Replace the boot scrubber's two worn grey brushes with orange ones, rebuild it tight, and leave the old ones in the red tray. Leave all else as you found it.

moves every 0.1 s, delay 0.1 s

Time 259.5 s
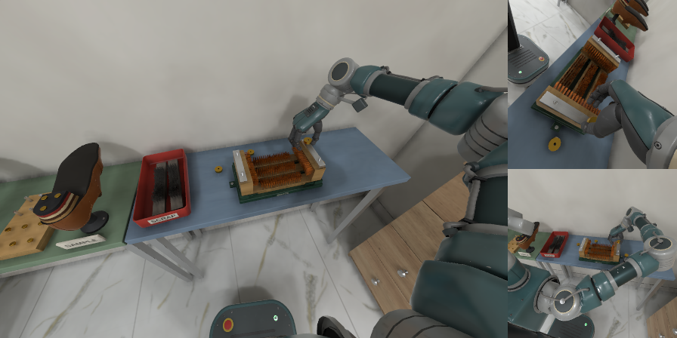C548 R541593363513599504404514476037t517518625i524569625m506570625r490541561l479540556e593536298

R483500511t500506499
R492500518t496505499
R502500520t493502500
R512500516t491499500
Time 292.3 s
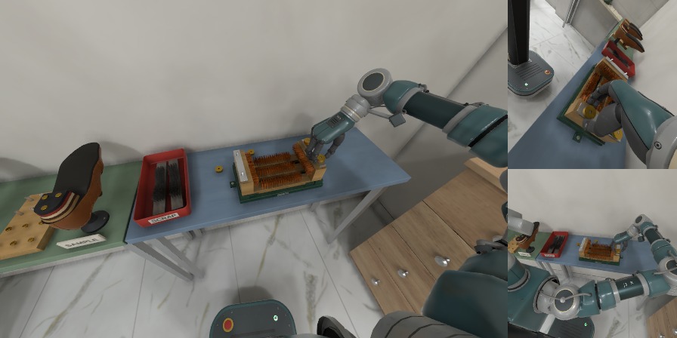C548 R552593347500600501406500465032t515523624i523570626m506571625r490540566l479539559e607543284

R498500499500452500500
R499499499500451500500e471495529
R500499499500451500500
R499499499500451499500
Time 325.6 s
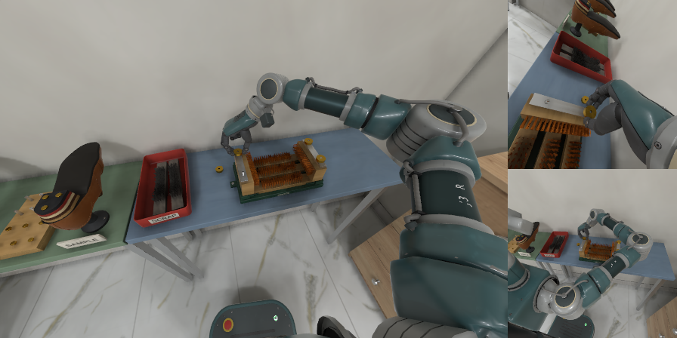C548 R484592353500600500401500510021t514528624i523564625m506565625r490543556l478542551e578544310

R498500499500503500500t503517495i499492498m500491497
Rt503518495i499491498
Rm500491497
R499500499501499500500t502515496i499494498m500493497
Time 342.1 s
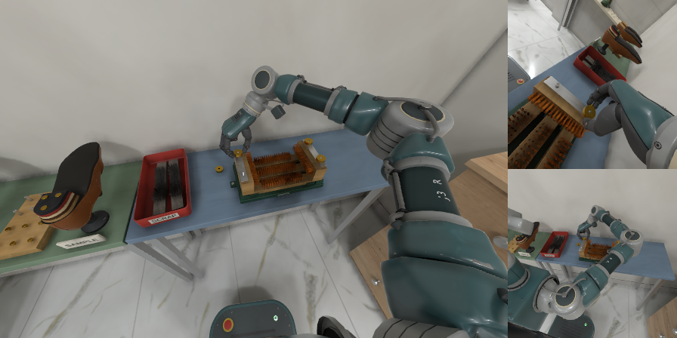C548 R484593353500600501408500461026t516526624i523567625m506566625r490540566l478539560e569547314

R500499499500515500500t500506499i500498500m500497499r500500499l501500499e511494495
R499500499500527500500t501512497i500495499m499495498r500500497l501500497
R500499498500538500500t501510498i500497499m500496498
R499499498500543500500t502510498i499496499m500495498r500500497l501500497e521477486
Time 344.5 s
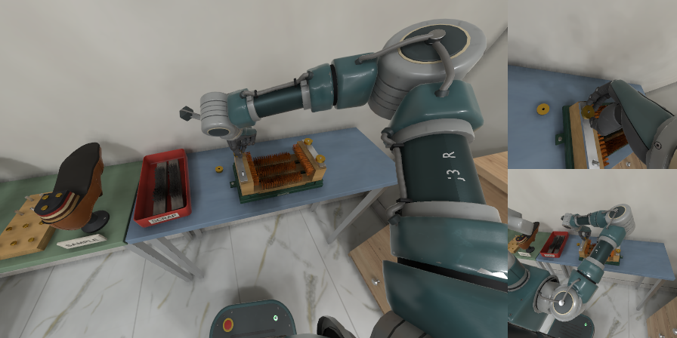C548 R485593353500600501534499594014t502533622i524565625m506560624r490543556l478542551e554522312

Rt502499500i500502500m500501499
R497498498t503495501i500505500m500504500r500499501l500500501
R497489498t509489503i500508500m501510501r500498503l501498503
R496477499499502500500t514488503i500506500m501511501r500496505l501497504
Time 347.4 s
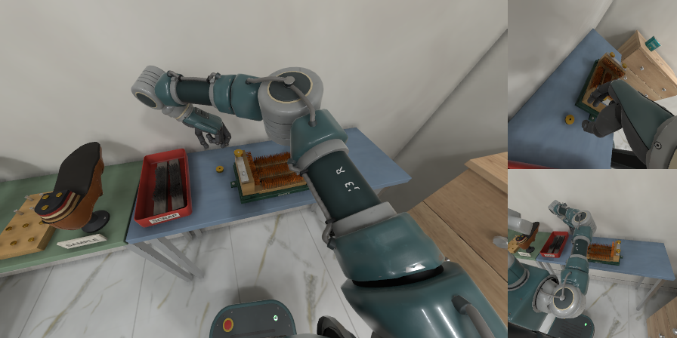C548 R465588357499600501598501521037t515521625i524572625m507573625r490540566l478539560e514535314

hold
hold
Rt500499500i500502501m500499500
R500499499t500493501i499510502m499490494
Rt500481501i496522501m498475477
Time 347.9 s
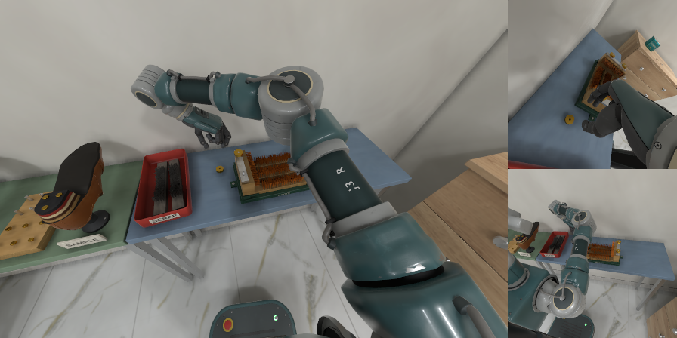C548 R465589357499600500598501521037t515520625i524574626m506572625r490540566l478539560e514535314

Rt500472499i493527498m499475462
Rt500475497i494522496m500485463
Rm500495475
Ri498504499m501498490
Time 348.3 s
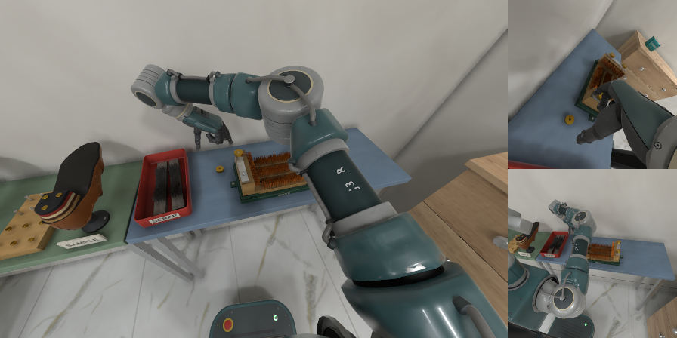C548 R465588357499600501598501521067t515492624i517603624m505544583r490540566l478540560e514535314

Rm501499494
Ri499500500
hold
hold
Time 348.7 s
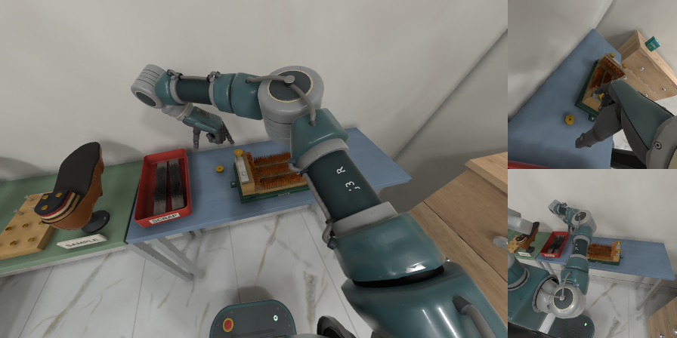C548 R465588357499600501598501521071t515488623i515605624m506543575r490540566l478539560e514535314

hold
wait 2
R500501498500488501500t500511502i500495501
R500503498500474502500t501515501i500489501e524501507
R501504498500462503500t500516497i500488500
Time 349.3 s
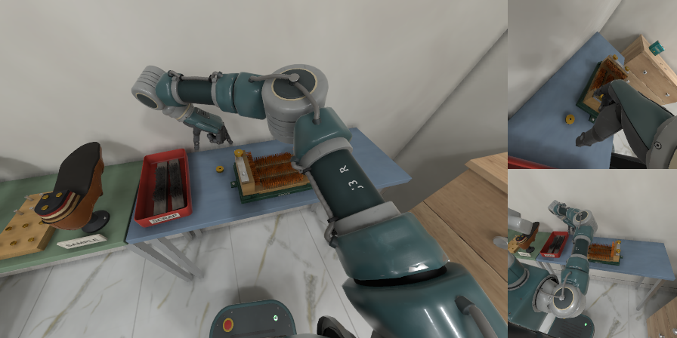C548 R465589357498600500595501531062t515494624i515599626m506543575r490540566l478539560e515534314

R502507499500454504500t500512491e543494507
R502509498501449504500t501512484i500492490
R502513497502449504500t501510486i501489482
R501519498503449505500t500506492i501490484
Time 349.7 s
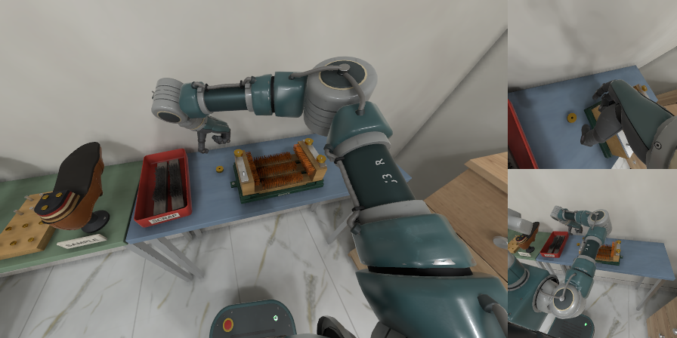C548 R465592357494600499555504583036t516513612i515584620m506543575r490540566l478540560e532532317

R501526498503450505500t500504496i500496492
R501538498503455505500t500503499i500496498
R500547498503463504500t500503499i500496499m500500499
R499545498502477503500t500501500i500498500m500501500e518529500
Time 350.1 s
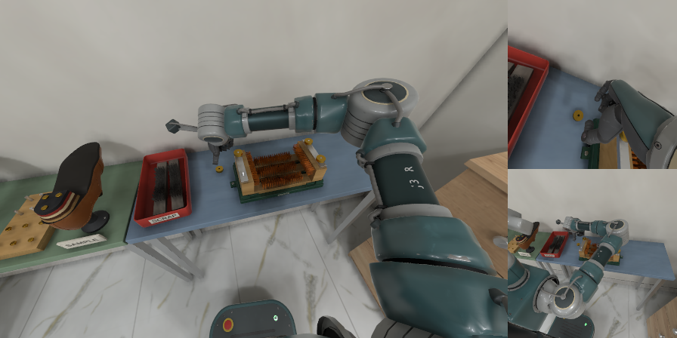C548 R466605356489599497491502600026t516518606i516576608m506543574r490540566l478540560e553540318

R499535498501490501500t500503499i500497499m500500499r500500499e507518500
R499519498t501500500i500500501m500500501r499500500
Rt500499500
Ri500501500
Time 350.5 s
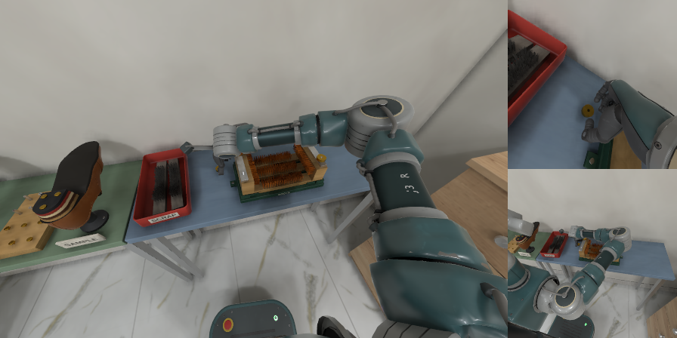C548 R465615356489599497475500597023t517520606i516574608m506543574r490540566l478539560e557547318

hold
R500500500m500500499r501500500
R500491500
R500482500
R500476499
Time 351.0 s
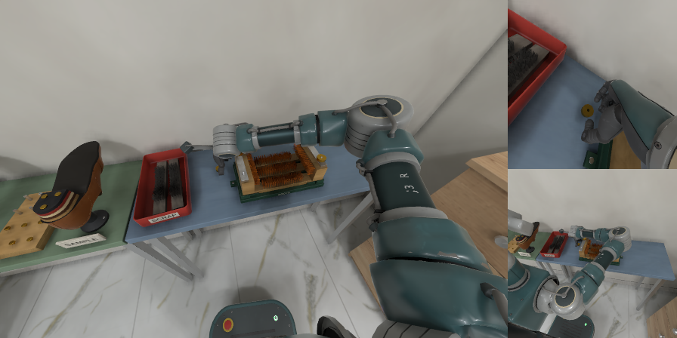C548 R466614356489599497476500597025t516519606i516574607m506543574r490540566l478540560e557547318

R499476499
R499484499
hold
hold
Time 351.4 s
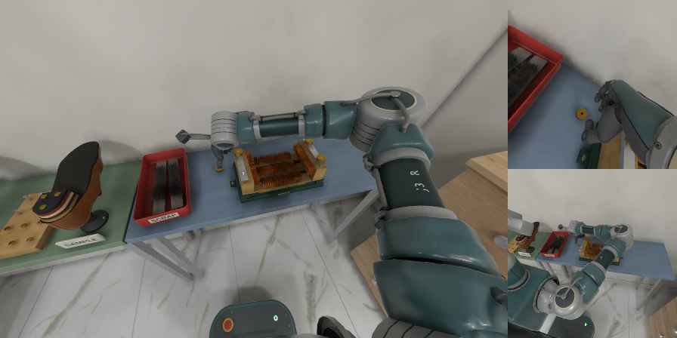C548 R466606356488599497476500597025t516519606i516574607m506543574r490540566l478540560e558543317

hold
hold
hold
R498500499
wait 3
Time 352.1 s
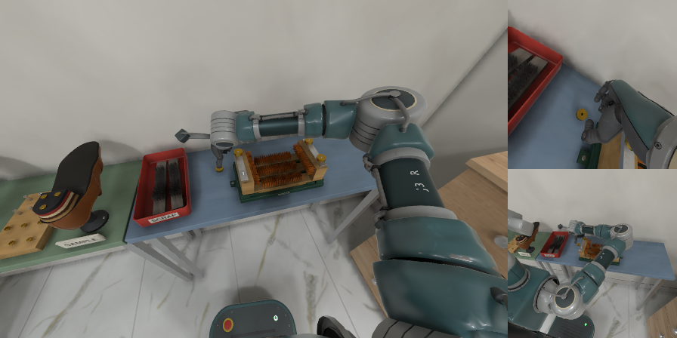C548 R465606356488599497476500597025t516519606i516574607m506543574r490540566l478540560e558543317

hold
Rt500499504i500504506m500500504
Rt502492513i501513515m499503521
Rt499481517i503524516m498524542
Rt500473512i507523510m500555544
Rt500478504i506515502m501552527
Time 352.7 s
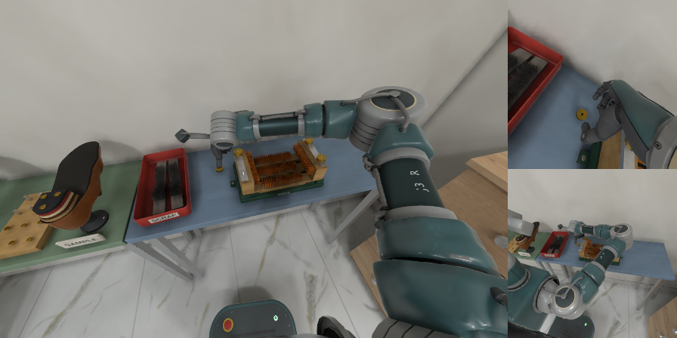C548 R465606356488599497476500597044t517510619i517590623m505548598r490540566l478540560e558543317

Rt499489499m502538507
Rt498496499i501502499m501517500
Ri501503499
hold
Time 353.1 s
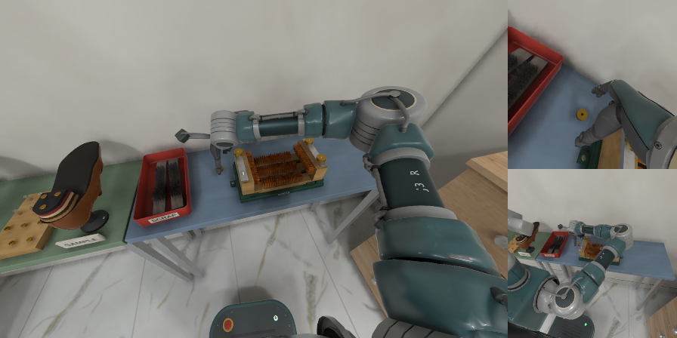C548 R465606356488599497476500597096t516489623i523603625m506604625r490540566l478540560e558543317

hold
R499501499499513499500t500502501i500497501m500497500e487498503
R498504500498526497500t500508501i500491501m500491500
R497506500497538496500t500511501i500488501m500488500e460498506
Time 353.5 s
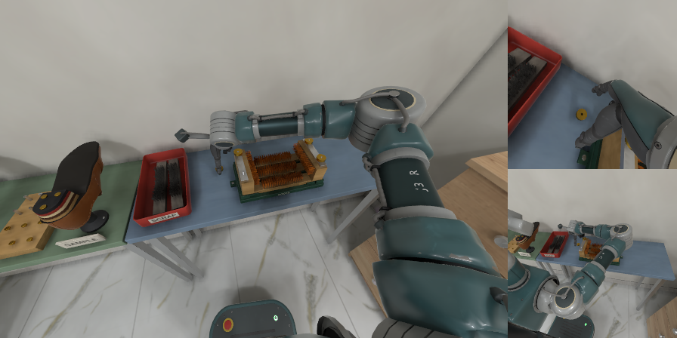C548 R465606356488599497482501598096t515488623i524604625m506606625r490540566l478540560e556543318

R497507500497544495500t500513501i500490500m500488500e452502505
R498506499498547495500i500491499m500488500e449505503
R498506499499548495500i500490500m500488500e450508500
R498507499499548495500t500503498i500490500m500488500e450513497
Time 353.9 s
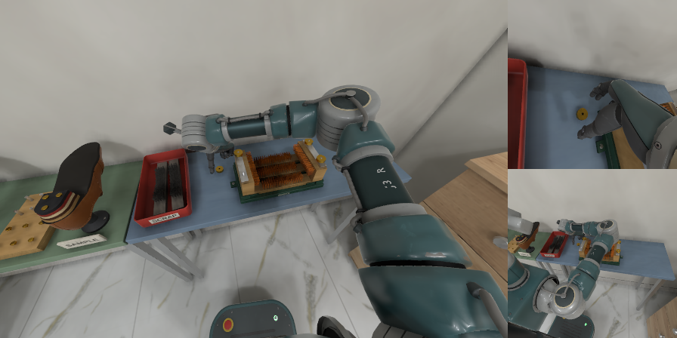C548 R465610357493600499541504591072t515503626i523590626m506591625r490540566l478540560e539544319

R497506500499547495500t500508499i500488500m500488500e453524495
R497506499500542496500t500510500i500489500m500490500e459527494
R499505499500534497500t500511500i500495500m500495500e468521494
R500503499501520498500t500506500m500499500
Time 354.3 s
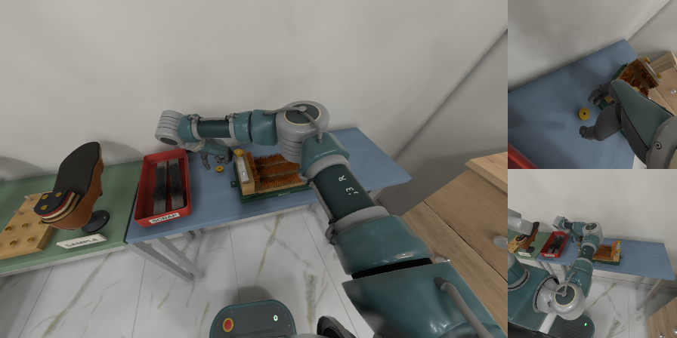C548 R465612357498600500588502547050t515510624i524575626m506575625r490540566l478540560e521552318

Rt500505499i500496499m500496499
Rt500501500i500498500m500499500
Rt500504500m500499500
Rt500507499i500497499m500497499r500500499l500500499
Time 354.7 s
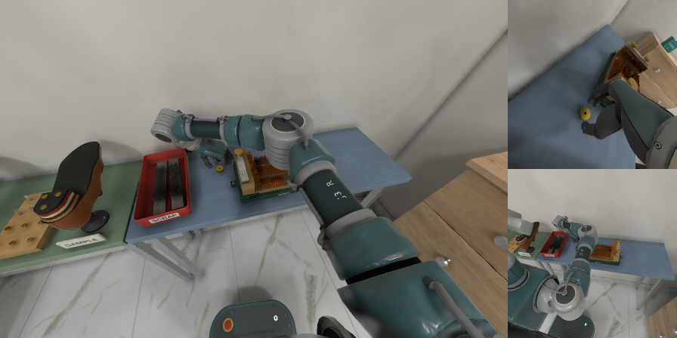C548 R465613357500600501595500530039t515518624i524571625m506572625r490540566l478540560e516554317

R500500499t500502500i500501500m500501500r499500500l500499500
Rt500501500i500501500m500501500
R501500499r500500501
hold
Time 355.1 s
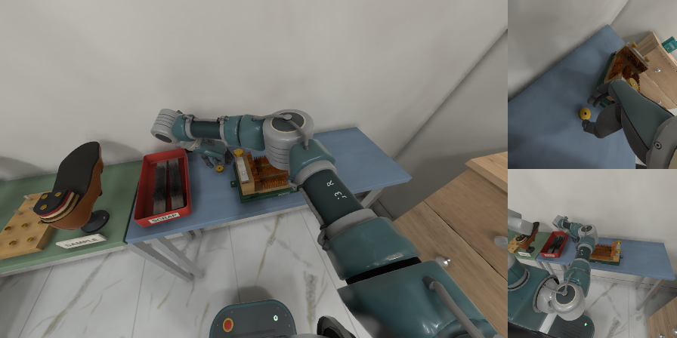C548 R465613357500600501595500531036t515521624i524572625m506572625r490540566l478539559e516554317

hold
hold
R499505499499500500500
R499511498
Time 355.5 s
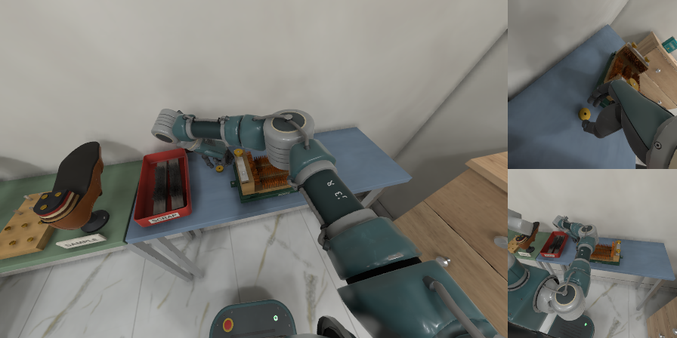C548 R465613357500600501595500531036t515521624i524572625m506572625r490540566l478539560e516554317

R499514498
R499512499
R500507499
hold
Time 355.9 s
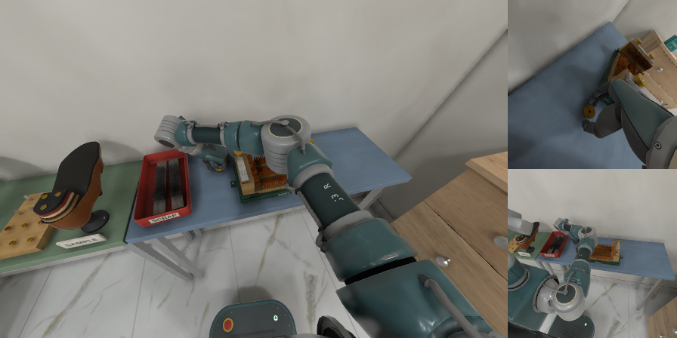C548 R465618357500600500595500531036t515521624i524572625m506572625r490540566l478539560e515557316

hold
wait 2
Rt500502500i500497500m500498500
Rt500508500i500492500m500492500
Rt500511500i500489500m500489500
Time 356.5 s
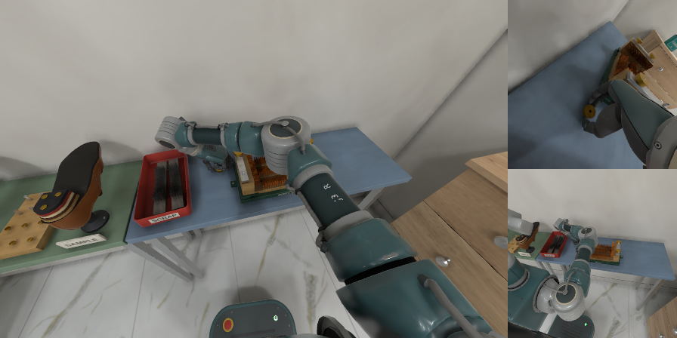C548 R465618357500600500595500531033t515523624i524570625m506571625r490540566l478539560e515557316

Rt500502500i500499500m500499500
Rt501506498i499498499m500500499r500501498l501501498
Rt501512496i499496498m500497498r500500497
Rt501513497i499494498m500495498r500500497l501501497
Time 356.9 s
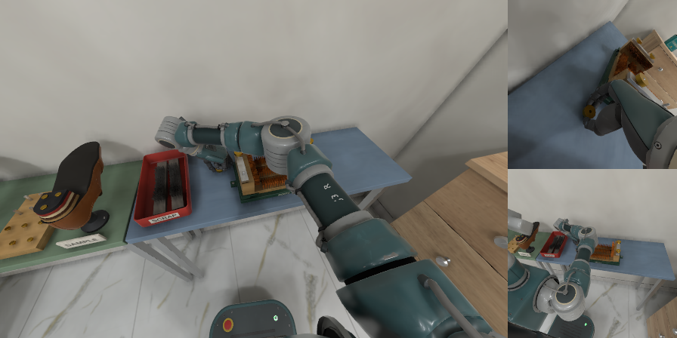C548 R465618357500600500595500531024t515528624i523567625m506567625r490540565l479539559e515557316

R499499500i499492498m500494498r500500497
Rr500500497l500500498
Rm500493498r500500497l500500498
Rt501512497m500494498r500500497l500500498
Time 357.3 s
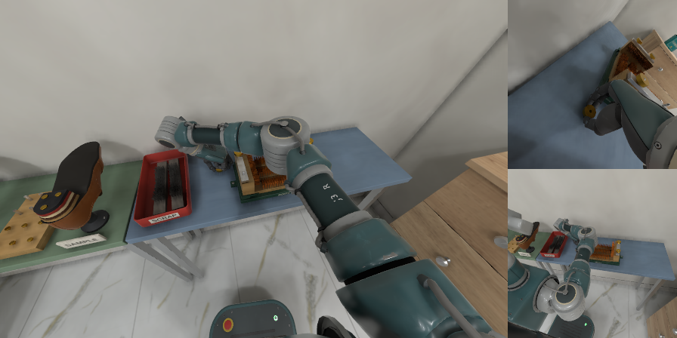C548 R464618357500600500595500531022t515528624i523566625m506566625r490540561l479540556e515557316

hold
R500497499r500501497l500501498
R500485499
R501469499500499500500
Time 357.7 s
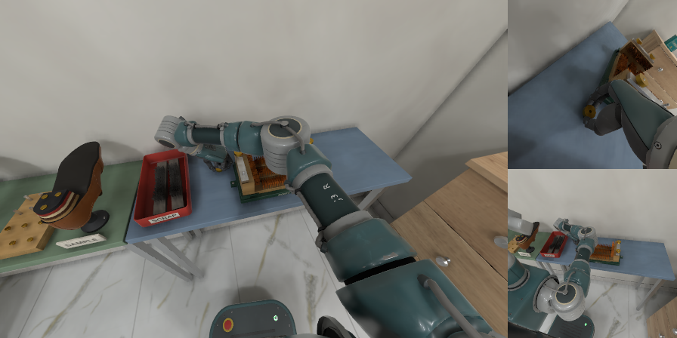C548 R464618357500600500595500531022t515528624i523565625m506566625r490541558l479540553e515557316

R502452498500494500500r499501498l500501498
R503441497500486500500e517462502
R505436494500473500500e527448501
R508438491500461500500r500502499e539435496
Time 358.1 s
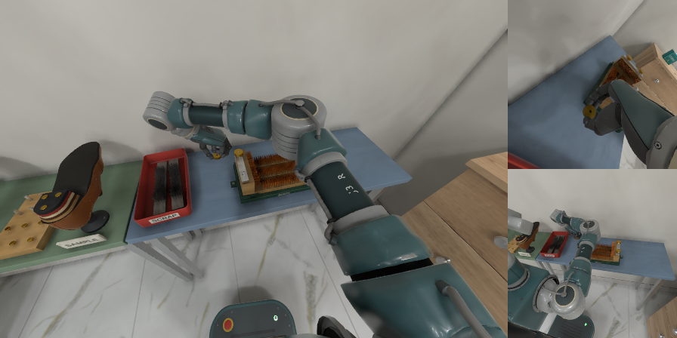C548 R465598356499600500590500544022t515528624i523565625m506566625r490542556l478542551e519547317

R511450488500452500500e551444493
R512462487500447500500e559465493
R512474487499445500500e563485494
R512480487500445500500e563503495
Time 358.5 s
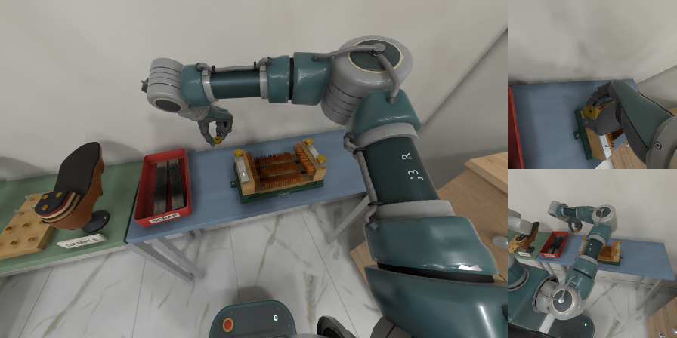C548 R470578352500600501540500592022t515528624i523565625m506566625r490543555l478542551e539526316

R511486486500445500500e563513493
R511490486500445500500e559518491
R511494487499445500500e553521489
R510498487499445501500e545525489
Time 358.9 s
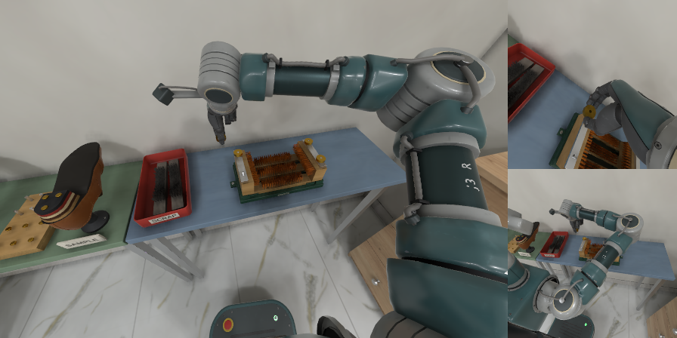C548 R475573347500600500463500593022t515528624i523565625m506566625r490543555l478542551e564529313

R510501488500446501500
R510502488500448501500
R510504489499450500500
R509506489499450500500
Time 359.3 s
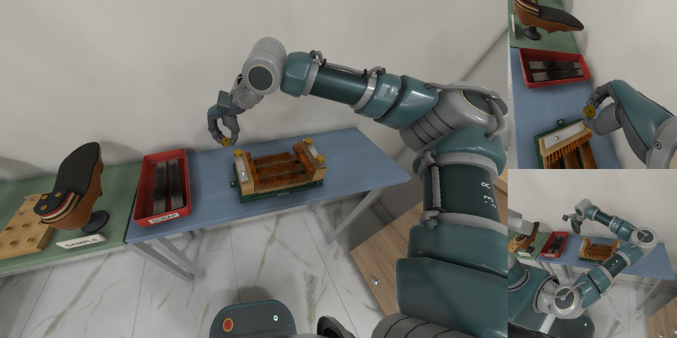C548 R479573342500600501409499542022t515528624i523565625m506566625r490543555l478542551e578538309

R509508488499448500500
R510510487500446500500e485522510
R510511487500444500500e479517511
R511513487500444500500e473515513
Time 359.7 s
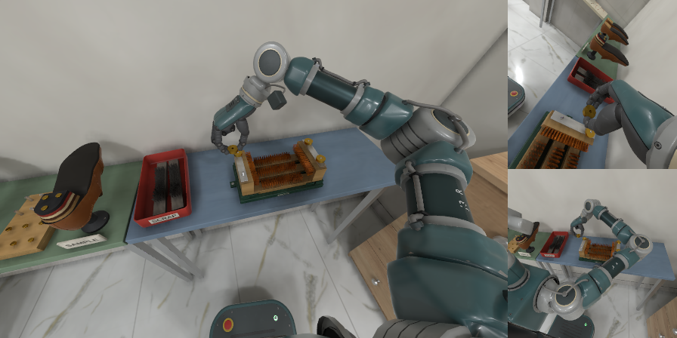C548 R484577337499600501405500470022t515528624i523565625m506566625r490543555l478542551e577549311

R511516487499444499500
R510518487499444499500e469505512
R508521488499452499500e473503509
R506520491500466499500
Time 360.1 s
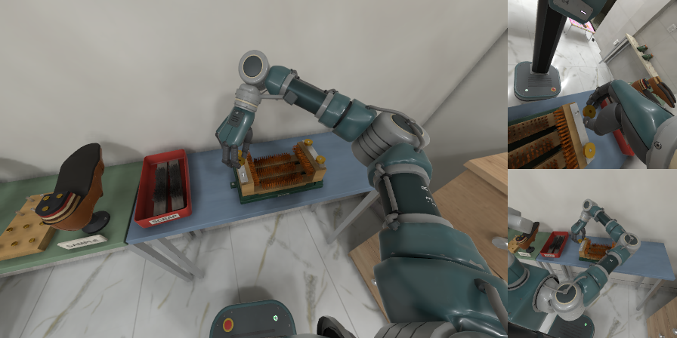C548 R488584332499600500454500411022t515528624i523565625m506566625r490543555l478542551e566554316

R504515495500480499500
hold
hold
R499500499
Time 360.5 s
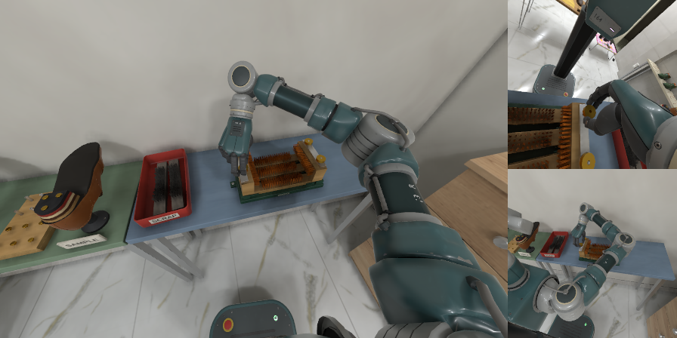C548 R490588331499600500477500403022t515528624i523565625m506566625r490543555l478542551e561556317

hold
hold
hold
R498499498
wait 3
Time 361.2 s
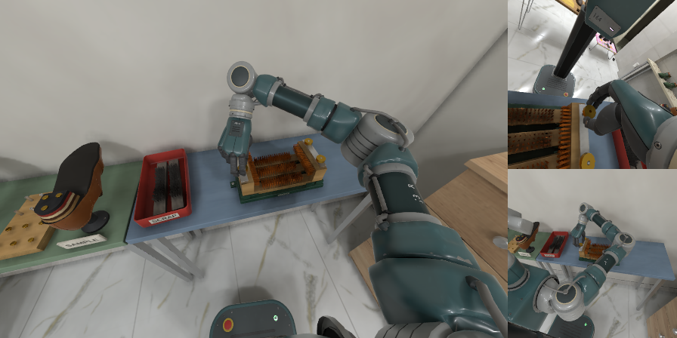C548 R490589331500600500477500403022t515528624i523565625m506566625r490543555l478542551e560556317

R500500499
R501501499501499500500
R500504498
R499505498
R499506499
R499505499
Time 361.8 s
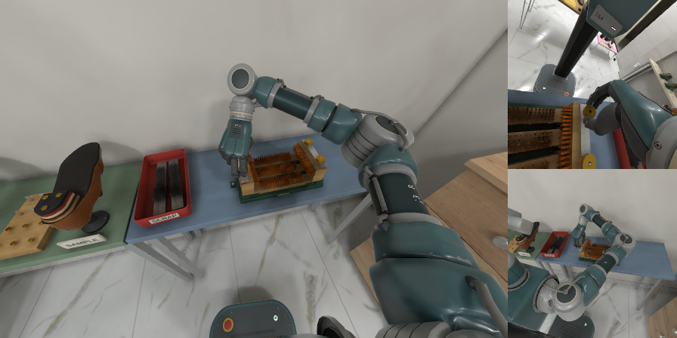C548 R490590331499600501478501402022t515528624i523565625m506566625r490543555l478542551e561556317

R500505499
R500504499
hold
R499501498
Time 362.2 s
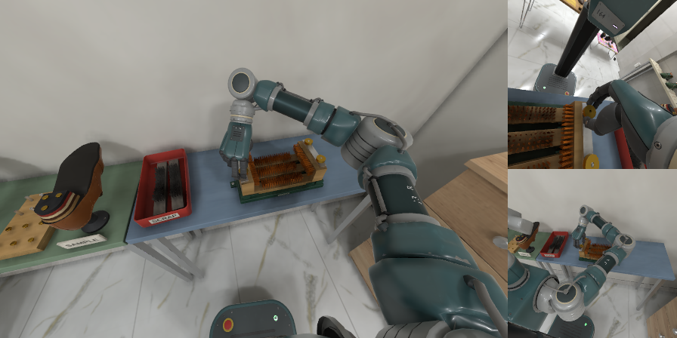C548 R490592331499600501478501402022t515528624i523565625m506566625r490543555l478542551e561558317

hold
hold
R499499499500505500500t501515495m499494498
R499499499500511500500t501517495i499493498m499493498
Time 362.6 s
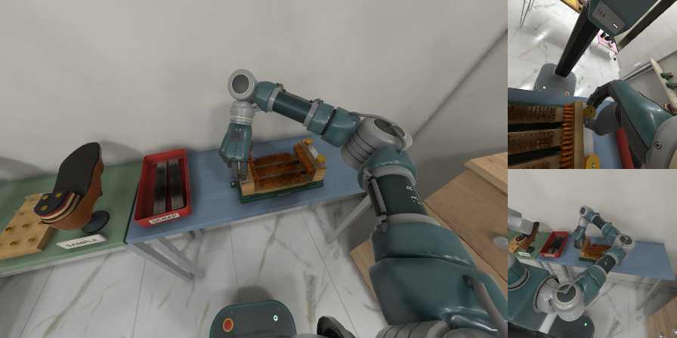C548 R490593331499600501478501402022t515528624i523565625m506566625r490543555l478542551e561558317

R499499499500520500500t502518495i499492498m500492498e516501495
R499499498500529500500
R499499498500537500500m500492497e532500488
R499500498500542500500
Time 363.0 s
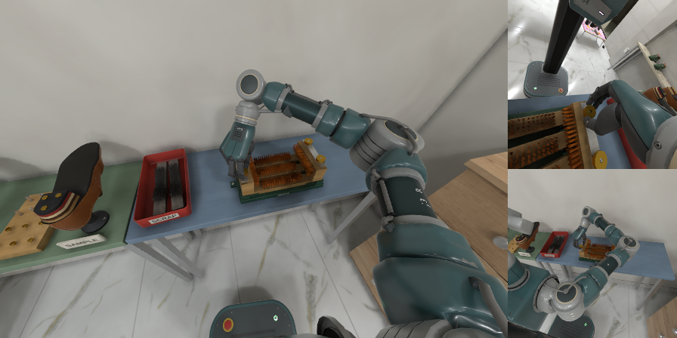C548 R490592331500600501453501412022t514529624i524565625m506566625r490543555l478542551e567558315

R499499499500543500500
R499499499500543501500e534496482
R499500499501544501500
R499499498501544500500t503515496i499493499m500494498
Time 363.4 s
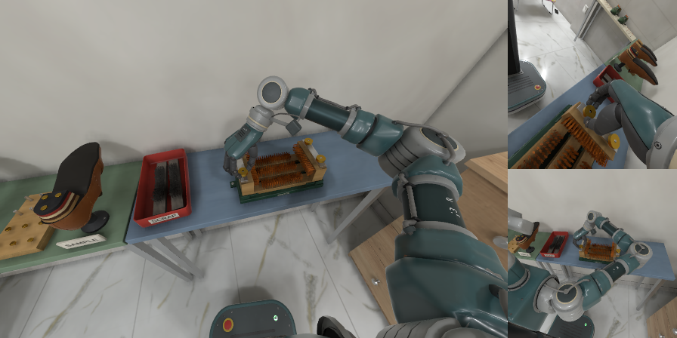C548 R490592331500600500411500454021t514529624i524565625m506565625r490543555l478542551e581557309

R499500498500543500500t503517495i499492498m500492498
R499500499499540500500t503518494m500492497e516486488
R499499499500526501500t503518495
Rt503516495
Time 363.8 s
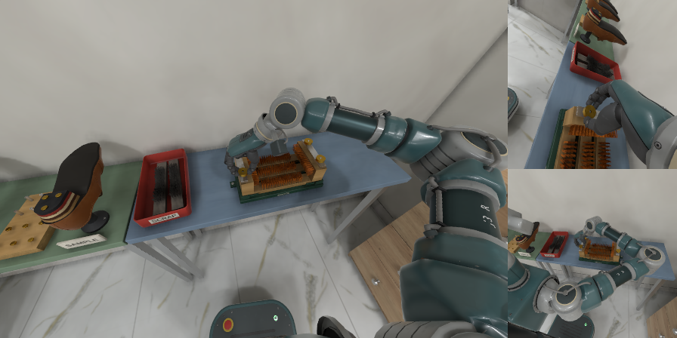C548 R490593331500600500401500513021t514529624i524565626m506566625r490543555l478542551e591553303

R499499499500502500500
Rt503513496i499494498m500494498
Rt503511497i499496498m500495498
R499500498500499500500t502508498i499497499m500497499
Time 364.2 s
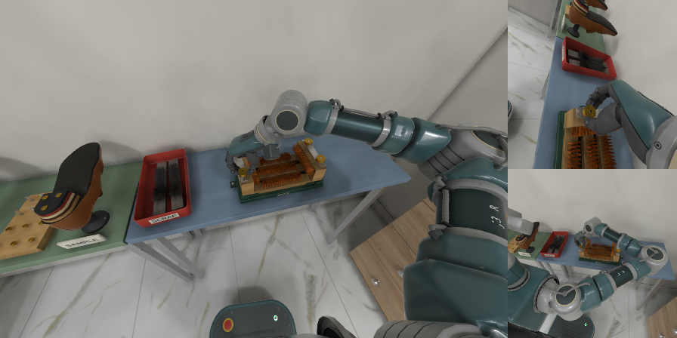C548 R490593331499600500403499522022t515529624i524564625m506566625r490543555l478542551e592552302

R499501498500495499500t500503500i500499500m500499500
R499502498500489499500t499500500i500500501m500501500
R499502499500474499500t500499500i500501500e489517508
R499502500500461500500t500499500i500502500m500502500
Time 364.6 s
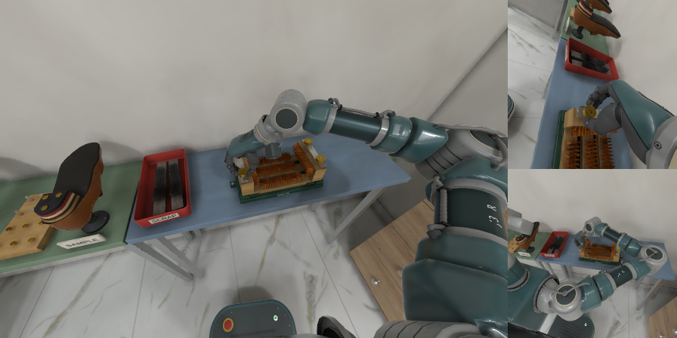C548 R490593331500600500401500515024t515527624i524565626m506567625r490543555l478542551e591552303

R499501500500468501500t500498500i500503500m500502500
Rt499497500i500504500m500503500
R499498498500497500500t499497500
R499499498t500498500i500502500r500499501l500500501
